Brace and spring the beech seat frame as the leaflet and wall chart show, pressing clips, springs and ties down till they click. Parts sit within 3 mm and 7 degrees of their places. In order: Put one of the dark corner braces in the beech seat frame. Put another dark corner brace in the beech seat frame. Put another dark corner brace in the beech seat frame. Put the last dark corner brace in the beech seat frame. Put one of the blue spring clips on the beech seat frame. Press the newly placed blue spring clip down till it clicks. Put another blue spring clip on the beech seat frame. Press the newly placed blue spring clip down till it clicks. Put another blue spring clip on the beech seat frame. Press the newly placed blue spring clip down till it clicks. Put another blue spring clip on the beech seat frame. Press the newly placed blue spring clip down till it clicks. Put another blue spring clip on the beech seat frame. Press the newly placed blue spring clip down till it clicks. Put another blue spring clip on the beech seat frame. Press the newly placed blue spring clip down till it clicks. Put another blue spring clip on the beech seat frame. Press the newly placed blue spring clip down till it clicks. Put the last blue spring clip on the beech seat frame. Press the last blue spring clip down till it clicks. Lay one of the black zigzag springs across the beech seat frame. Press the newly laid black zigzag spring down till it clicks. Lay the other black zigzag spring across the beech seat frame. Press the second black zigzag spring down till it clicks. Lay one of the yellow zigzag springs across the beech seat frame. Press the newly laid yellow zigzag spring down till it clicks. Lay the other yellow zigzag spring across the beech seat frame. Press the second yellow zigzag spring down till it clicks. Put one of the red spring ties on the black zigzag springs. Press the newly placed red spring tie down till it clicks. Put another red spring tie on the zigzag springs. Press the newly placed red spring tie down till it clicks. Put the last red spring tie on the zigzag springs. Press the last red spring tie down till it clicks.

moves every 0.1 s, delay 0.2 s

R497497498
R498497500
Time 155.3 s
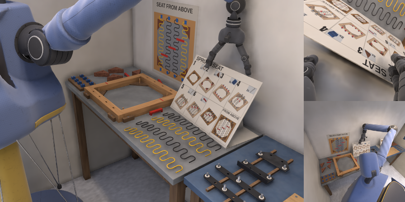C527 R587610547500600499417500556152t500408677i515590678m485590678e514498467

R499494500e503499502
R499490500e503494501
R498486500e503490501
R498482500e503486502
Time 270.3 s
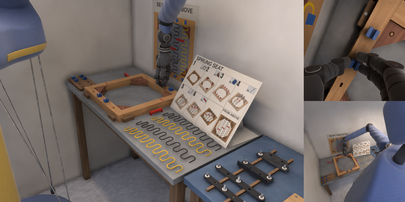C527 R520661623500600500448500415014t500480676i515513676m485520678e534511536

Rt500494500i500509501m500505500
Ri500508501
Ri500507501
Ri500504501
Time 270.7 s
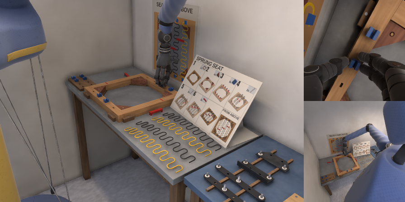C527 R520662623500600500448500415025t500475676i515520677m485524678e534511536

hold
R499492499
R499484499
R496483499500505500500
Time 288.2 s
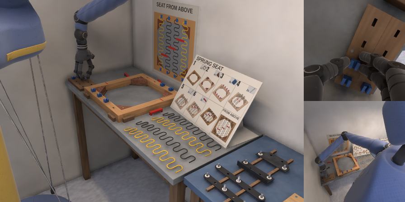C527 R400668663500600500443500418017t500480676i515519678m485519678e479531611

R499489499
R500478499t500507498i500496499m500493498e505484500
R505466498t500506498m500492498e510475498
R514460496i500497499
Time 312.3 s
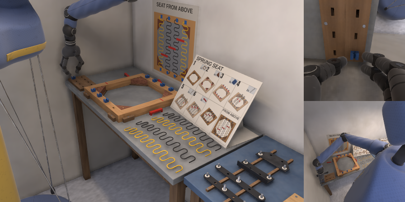C527 R380661666493599511418500443031t500473677i515525678m485526678e476534613

R499505500501500500500
R499510501
R499512500
R499510500
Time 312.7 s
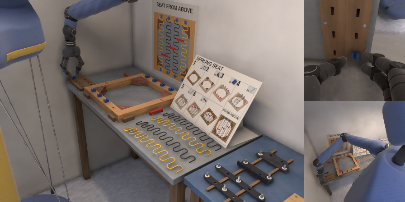C527 R380663666492599512418500443031t500473677i515525678m485526678e476536612

R499510500e499506499
R498508500e500504499
R498504499e500503499
R499501499500500500500e501501499
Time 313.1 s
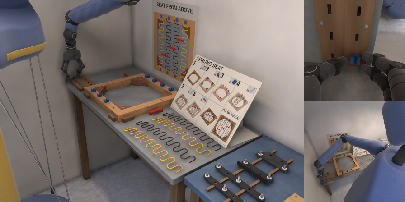C527 R380667667492599512418500443031t500473677i515525678m485526678e475538612

hold
hold
R500499500t500505500i500496501m500494500
R501498500
R501498499t500505500i500495500
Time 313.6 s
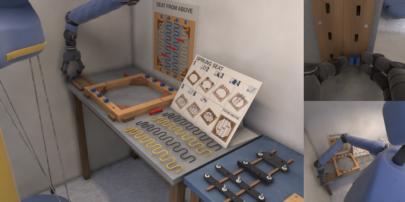C527 R380668667492599512418500443030t500473677i515525678m485526678e475538612

Rt500505500i500494500m500495500
Rt500502499i500498499m500498499
Rt500504498i500496498m500496498
R499498500t500505498i500496498m500495498
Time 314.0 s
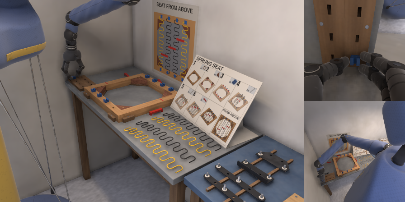C527 R381667666492599512418500443018t500479677i515520679m485520679e475538612

R499490500t500505498m500496499
R499480499t500506498i500496499m500496499
R502468494
R506462488
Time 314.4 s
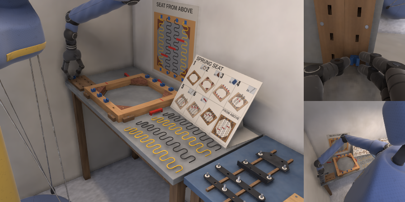C527 R381665667492599512418500443017t500480676i515519678m485519678e476535612

R515468476e523478488
R525479463e533483478
R532490454e539492469
R535497450e542497463
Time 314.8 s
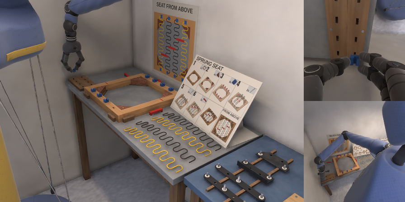C527 R384652661492599512418501443016t500480676i515519678m485519678e483528609

R535500449e540498461
R534500449
R534500448
R534499449
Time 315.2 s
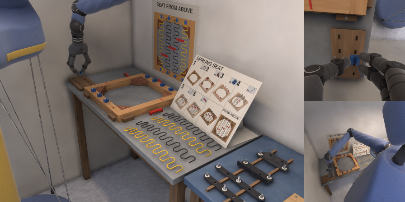C527 R399650640492599513418500443016t500480676i515519678m485519678e500525594

R534499449e536496449
R535500449e533496446
R535500449e533497440
R535500448e532497434
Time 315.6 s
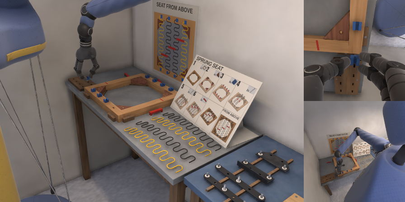C527 R416650615492599512418500443016t500480676i515519678m485519678e519524568

R534499449e529495431
R534500449
R534500451
R532500452
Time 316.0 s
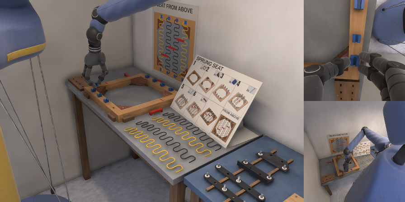C527 R430650595492599512418500443016t500480676i515519678m485519678e529523546

R531499454e513491420
R530499456e508490420
R527502459e503493423
R524507464e498496433
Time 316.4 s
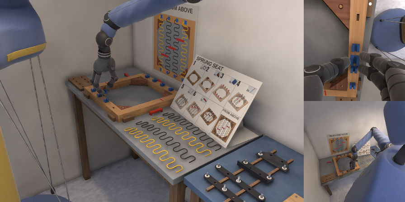C527 R446650571492599512418500443016t500480676i515519678m485519678e538520504

R517513474
R508518487
R502515496
R500506500
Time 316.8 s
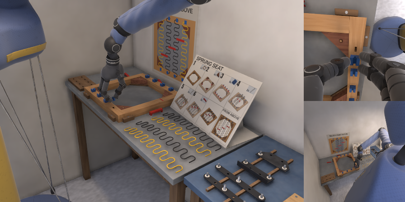C527 R455653558492599512418500443016t500480676i515519678m485519678e537519486

hold
hold
hold
R498500499
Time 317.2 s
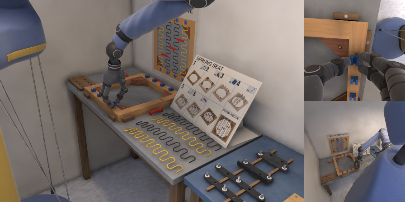C527 R456658557492599511418500443016t500480676i515519678m485519678e537521485

R497502499
R496503499500499500500
R497504499
R498504500
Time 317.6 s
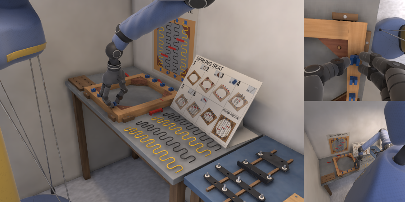C527 R455658557492599511418500443016t500480676i515519678m485519678e537522485

R498504500
hold
hold
hold
